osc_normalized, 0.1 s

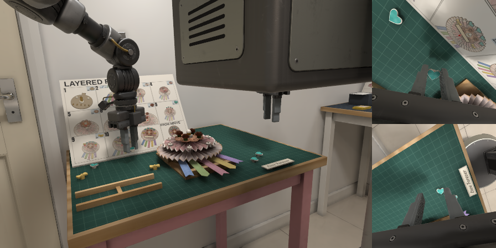R 378 -246 122, 0 0 -100, -97 23 0, 38. L 548 169 51, 0 -1 -100, 52 -86 1, 23. Base. Camera -167 301 279, 89 -41 -22, -43 -90 -5

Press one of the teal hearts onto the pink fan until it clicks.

[0.000, 0.000, 0.000, 0.000, 0.000, 0.000, 0.31, -0.018, -0.142, 0.061, 0.001, 0.002, -0.154, 0.74, 0.000, 0.000, 0.000]
